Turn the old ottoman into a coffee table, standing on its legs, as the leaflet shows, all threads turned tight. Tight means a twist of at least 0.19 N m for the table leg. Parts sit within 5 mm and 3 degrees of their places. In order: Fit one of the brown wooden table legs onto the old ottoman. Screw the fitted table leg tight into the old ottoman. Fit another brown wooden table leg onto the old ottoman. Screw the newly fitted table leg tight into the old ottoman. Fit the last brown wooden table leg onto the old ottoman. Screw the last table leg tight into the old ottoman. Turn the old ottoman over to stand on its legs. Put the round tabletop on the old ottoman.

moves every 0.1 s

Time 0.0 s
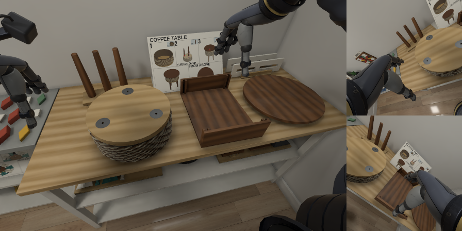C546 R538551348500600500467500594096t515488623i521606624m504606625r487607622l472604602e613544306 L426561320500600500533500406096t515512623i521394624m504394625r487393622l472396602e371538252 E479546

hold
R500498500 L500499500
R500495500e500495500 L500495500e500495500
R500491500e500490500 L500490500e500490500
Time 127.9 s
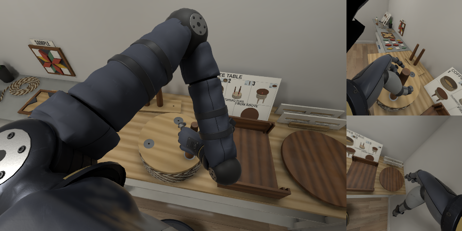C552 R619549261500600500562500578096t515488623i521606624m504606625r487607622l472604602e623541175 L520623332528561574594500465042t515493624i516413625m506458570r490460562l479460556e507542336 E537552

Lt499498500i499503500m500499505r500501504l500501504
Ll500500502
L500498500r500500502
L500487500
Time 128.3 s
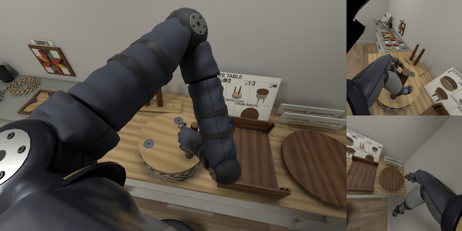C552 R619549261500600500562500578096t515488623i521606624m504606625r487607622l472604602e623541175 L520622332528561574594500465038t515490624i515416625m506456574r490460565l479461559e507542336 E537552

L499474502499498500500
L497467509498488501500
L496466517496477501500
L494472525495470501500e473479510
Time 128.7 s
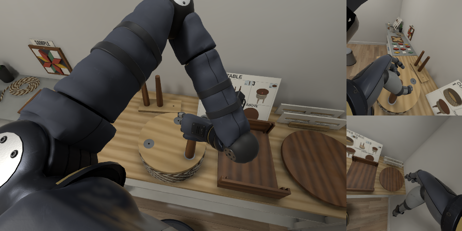C552 R619549261500600500562500578096t515488623i521606624m504606625r487607622l472604602e623541175 L518609337510565575599500487038t515490624i515417625m506456574r490460566l479461559e499533339 E537552

L493480530494467500500e478478505
L493488531494466499500e483487504
L493493530495466499500
L492497529495466498500
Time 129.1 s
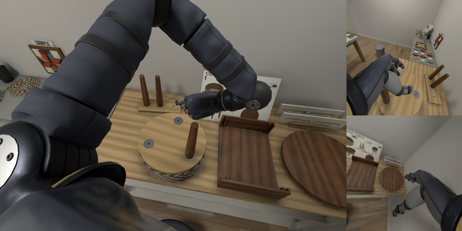C552 R619549261500600500562500578096t515488623i521606624m504606625r487607622l472604602e623541175 L513604350474571565593500537038t515490624i515417625m506456574r490460566l479461559e490528342 E537552

L492499528495466497500
L492500528496467497500
L492500528496467496500e489513507
L492500527497466495500e490512506
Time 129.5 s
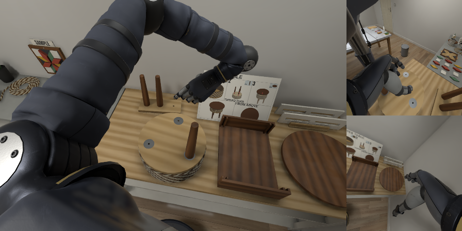C552 R619549261500600500562500578096t515488623i521606624m504606625r487607622l472604602e623541174 L510604361451577539563500578038t515490624i515417625m506456574r490460566l479461559e485534346 E537552

L492500526497466495500e492512505
L491500525498467495500e495510504
L491501525499467494500e497510504
L491502525499467494500e498510502
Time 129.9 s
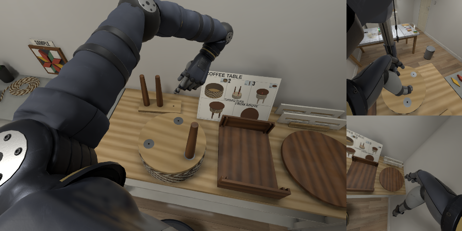C552 R619549261500600500562500578096t515488623i521606624m504606625r487607622l472604602e623541175 L506605370444583509516501599038t515490624i515417625m506456574r490460566l479461559e482539348 E537552

L490503524500467494500e499511503
L490503524501467494500e497512502
L490503523502466494500e494514504
L491503522503466494500e486518506
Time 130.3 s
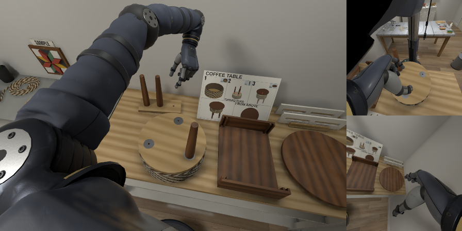C552 R619549261500600500562500578096t515488623i521606624m504606625r487607622l472604602e623541175 L503606380454587483466500594038t515490624i515417625m506456574r490460566l479461559e481544349 E537552

Re500500500 L490505522503467495500e478521506
L489506522503467495500e471518506
Re500498498 L488506521504466495500e463509506
Re500501499 L489507520505466496500e454504505
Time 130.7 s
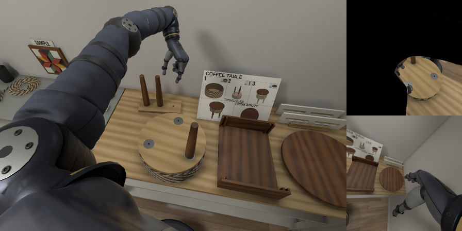C552 R619549261500600500562500578096t515488623i521606624m504606625r487607622l472604602e623541174 L499609388473591469425500566038t515490624i515417625m506456574r490460566l479461559e469552352 E537552

L490506520505466496500e448500502
Re500499501 L490507519506466497500e445501499
Re500500500 L490508518506466498500e443503495
Re501500500 L491508518507466498500e445505491
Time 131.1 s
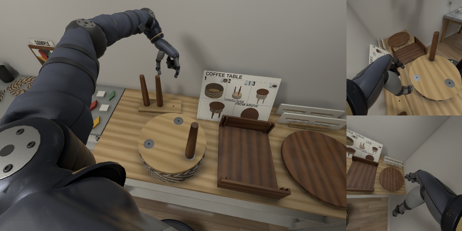C552 R619549261500600500562500578096t515488623i521606624m504606625r487607622l472604602e623541175 L496613397493594467402500520038t515490624i515417625m506456574r490460566l479461559e447553352 E537552

L491507519507467499500e450503487
L491508519507467500500e456499486
L492509518507466501500e460495486
L492509518507466501500e467496486
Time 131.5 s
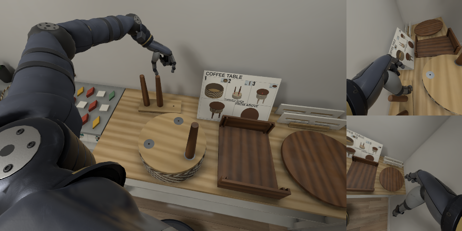C552 R619549261500600500562500578096t515488623i521606624m504606625r487607622l472604602e624541174 L492616406507597476405499470038t515490624i515417625m506456574r490460566l479461559e428553347 E537552

L492509518506466502500e474495487
L492511519506466503500e483492491
L492511519505467504500
L492511520505468505500
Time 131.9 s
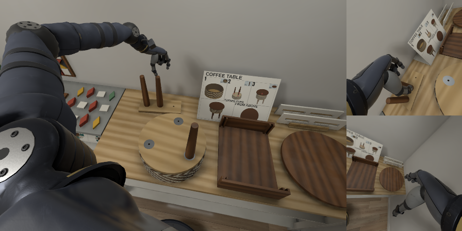C552 R619550261500600500562500578096t515488623i521606624m504606625r487607622l472604602e624542174 L489621415511599488431499427038t515490624i515417625m506456574r490460566l479461559e420551344 E537552

L493511520504469505500
L494511520503469505500
L493512522503469506500e517498508
L493514524503469506500e521508510
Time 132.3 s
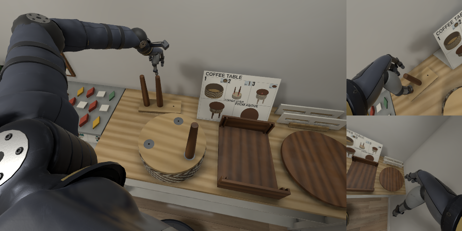C552 R619550261500600500562500578096t515488623i521606624m504606625r487607622l472604602e623541175 L485626425508600497471499404038t515490624i515417625m506456574r490460566l479461559e424547346 E537552

L491517526502469506500e527513512
L492520524501471506500e533511512
L493522520501475506500
L496522515500483505500
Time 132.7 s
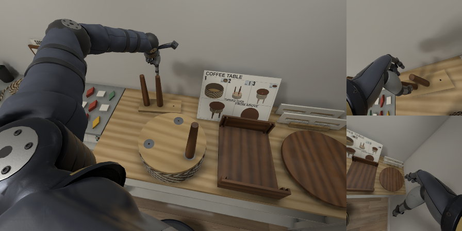C552 R619549261500600500562500578096t515488623i521606624m504606625r487607622l472604602e623541174 L482634435502600500511500401038t515490624i515417625m506456574r490460566l479461559e437552350 E537552

L498521508500491503500e520519505
L499516503e509513501
Le504505501
hold
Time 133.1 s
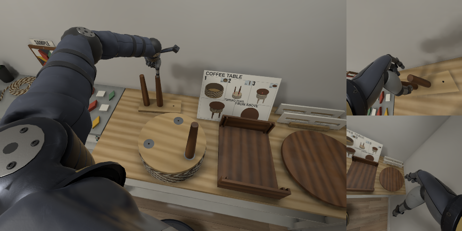C552 R619549261500600500562500578096t515488623i521606624m504606625r487607622l472604602e623541175 L481639436500600500516500401038t515490624i515417625m506456574r490460566l479461559e443557351 E537552

hold
hold
hold
L500505500t500496501i500506501
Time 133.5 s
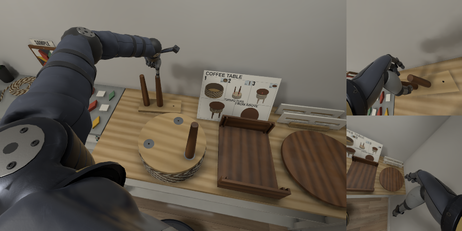C552 R619549261500600500562500578096t515488623i521606624m504606625r487607622l472604602e623541175 L481639436500600500515500401038t515490624i515417625m506456574r490460566l479461559e443557351 E537552

L499509500
L499513499t500496500
L500515499t500497500i500505500
L500515500t501497500i500506500
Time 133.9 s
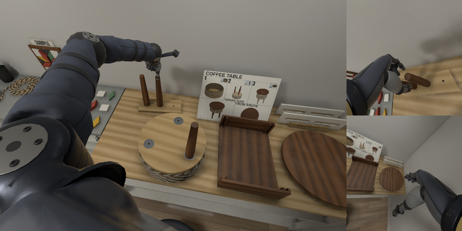C552 R619549261500600500562500578096t515488623i521606624m504606625r487607622l472604602e624541175 L481645436500600500515500401029t514485624i515424626m506456574r490460566l479461559e444560351 E537552

L500515500t501496500i500506500
L500512500t500496500i500506500
L500509500t500495500i500507500
L500505500t500496500i500507500
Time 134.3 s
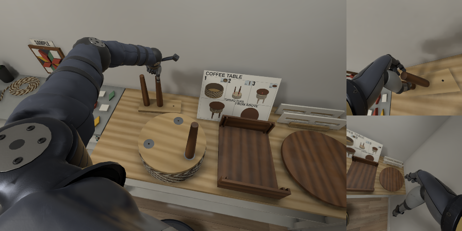C552 R619549261500600500562500578096t515488623i521606624m504606625r487607622l472604602e623541175 L481650436500600500515500401021t515480625i515432626m506456574r490460566l479461559e446563351 E537552

L500504499t500495500i500507500
Lt500495500i500507500
L500500500t500495500i501507500
Lt500499500i500503499
Lt501486497i502515495m500500499r500500499l500500499
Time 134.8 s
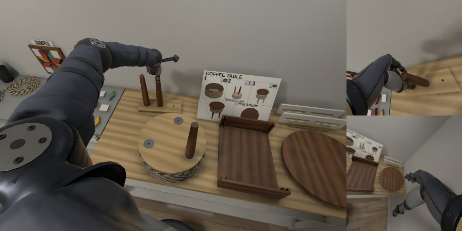C552 R619549261500600500562500578096t515488623i521606624m504606625r487607622l472604602e623541175 L481650436500600500515500401014t515477625i515437627m506456574r490460566l479461559e447564351 E537552

Lt502473491i504526488m500500497r500500497l500500497
Lt504463486i507534483
Lt504465486m500500497r500500497l501499497
Lt506465486i501534482m500500497r500500497l501499498
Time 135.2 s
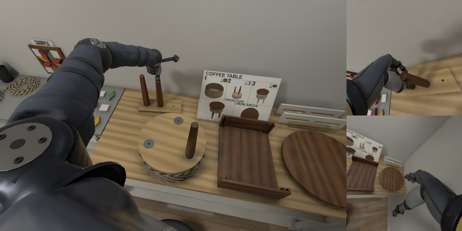C552 R619549261500600500562500578096t515488623i521606624m504606625r487607622l472604602e623541175 L481651436500600500515500401011t512474624i517439626m506456571r491460562l479460556e447564351 E537552

Lt508465486m500500497l501499498
Lm500500497r500500497l500500498
hold
Lm500500497r500499497l500500498
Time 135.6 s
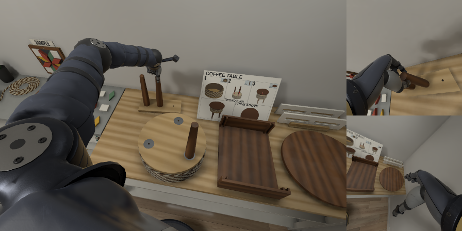C552 R619549261500600500562500578096t515488623i521606624m504606625r487607622l472604602e623541175 L481651436500600500515500401011t514474624i516439626m506456567r491460559l479460554e447564351 E537552

L500494500
L500484499
L502471496500499500500t506465486m500499497r499499499l500499499
L505460491500497500500e484475499
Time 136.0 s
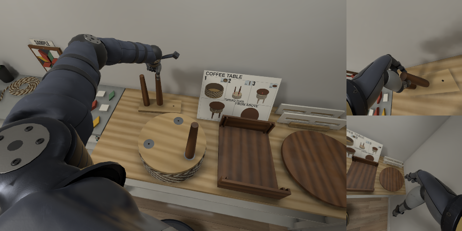C552 R619549261500600500562500578096t515488623i521606624m504606625r487607622l472604602e623541174 L481646436500600500515500401011t515474624i516439626m506456565r491459557l479459552e444560351 E537552

L508452485500493500500e485470499
L511449480500487500500i506534483r500499499l500499499e488471497
L514450475499481500500e495475498
L517454469499477500500e503478500
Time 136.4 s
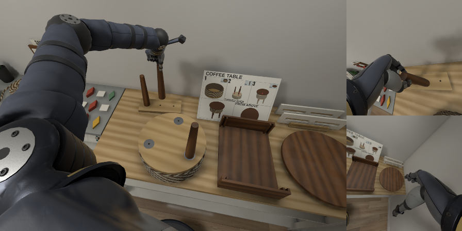C552 R619549261500600500562500578096t515488623i521606624m504606625r487607622l472604602e624541175 L486624428500600500533500406012t518474624i516439626m506455563r490458556l478458551e439549351 E537552

L521462463499474500500e510480501
L524471457499473500500e516483502
L526481452499472501500
L526491449499472501500t502465486r500499500
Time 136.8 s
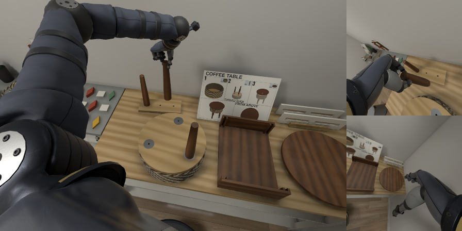C552 R619549261500600500562500578096t515488623i521606624m504606625r487607622l472604602e623541175 L495611410500600501567500426012t518474624i516439626m507455563r490458556l478458551e444542351 E537552

L526498449499474500500
L525503452499478500500e525500503
L522506457499482501500e523501502
L518507464499487501500e521503502
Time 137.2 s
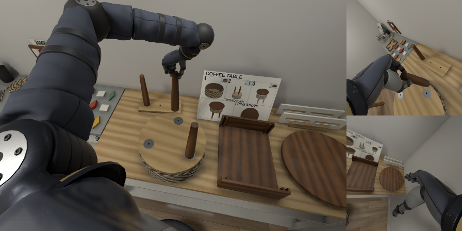C552 R619549261500600500562500578096t515488623i521606624m504606625r487607622l472604602e623541175 L504611389500600501587500452012t518474624i516439626m507455563r490457556l478458551e454541352 E537552

L514507472499491500500t501465485i507534482
L510507479
L506505487
L503502494499500500500
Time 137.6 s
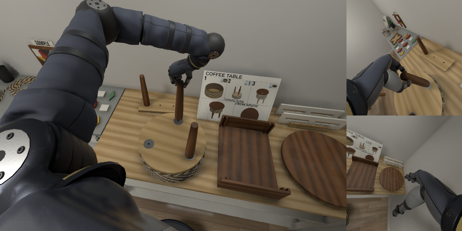C552 R619549261500600500562500578096t515488623i521606624m504606625r487607622l472604602e623541175 L509614380500600501591500459012t517474624i515439626m507455563r490457556l478458551e458543352 E537552

hold
hold
Lt501466486i507535482
hold
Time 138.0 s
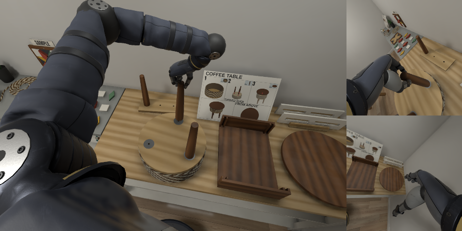C552 R619549261500600500562500578096t515488623i521606624m504606625r487607622l472604602e623541174 L509614380500600500591500459012t517474624i515439626m507455563r490457556l478458551e458543352 E537552

hold
hold
L499500500
L498501500
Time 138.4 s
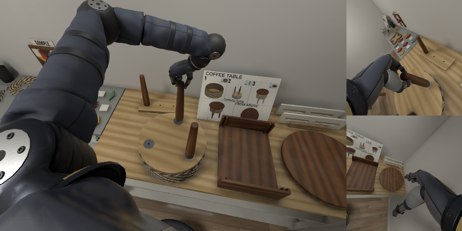C552 R619549261500600500562500578096t515488623i521606624m504606625r487607622l472604602e623541175 L509614380500600500591500459012t517474624i516439626m507455563r490457556l478458551e458543352 E537552

L498502499
L498502499
L499502499
L499502499
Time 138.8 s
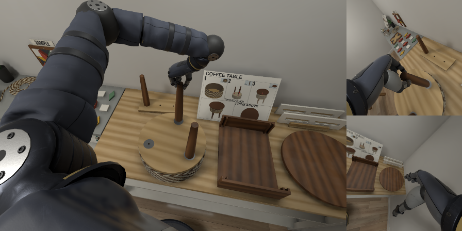C552 R619549261500600500562500578096t515488623i521606624m504606625r487607622l472604602e623541174 L508615380500600500591500459012t517474624i516439626m507455563r490457556l478458551e457544352 E537552

L499502499
L499503500
L500504500
L500505500t501465486
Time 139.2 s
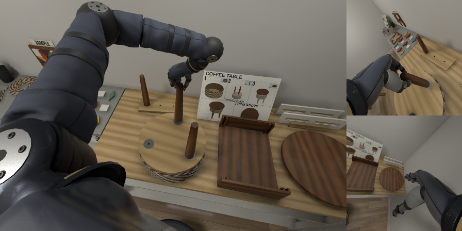C552 R619549261500600500562500578096t515488623i521606624m504606625r487607622l472604602e623541175 L508617380500600500591500459012t517474624i516439626m507455563r490457556l478458551e457544352 E537552

L500506500
L500499500
hold
hold
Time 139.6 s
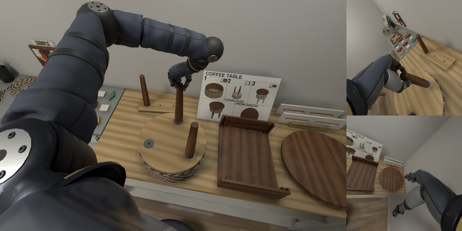C552 R619549261500600500562500578096t515488623i521606624m504606625r487607622l472604602e623541175 L508617380500600500591500459012t515474624i516439626m507455563r490457556l478458551e457545353 E537552

hold
hold
hold
L499498500
